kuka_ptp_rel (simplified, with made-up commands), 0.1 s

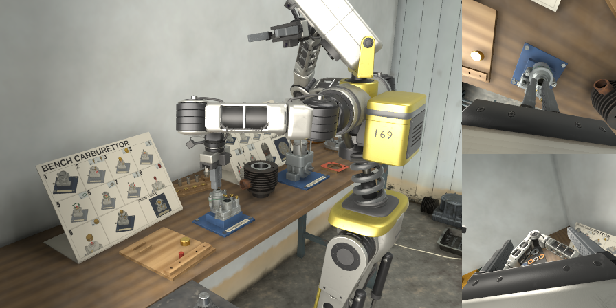R joints 82 11 -31 128 -113 71 44, 293 82 1420, 26 96 -7, 95 -27 -15, 110. L joints 93 40 -109 104 -91 73 71, 428 160 952, 0 0 -100, 12 -99 0, 12. Torso joints 484. Base. Camera -371 1106 1482, 58 -75 -33, -79 -61 -2

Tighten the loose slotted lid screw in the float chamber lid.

R: PTP_REL {A1 0.14, A2 -0.08, A3 0.00, A4 -0.28, A5 0.08, A6 -0.01, A7 -0.10}
L: PTP_REL {A1 -0.19, A2 0.70, A3 0.47, A4 0.04, A5 -0.04, A6 0.38, A7 11.33}
SET_torso({t1 -1.1})
